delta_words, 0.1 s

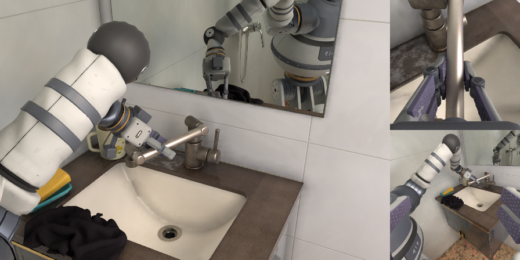R 62 227 179, -41 7 91, 90 21 38, 120. L -72 483 848, 59 71 38, 54 0 -84, 21. Camera 1353, 0 45 89, 100 0 0

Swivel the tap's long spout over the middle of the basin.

R right 0 L right 9 up 2 near 6 ccw 5 close 10
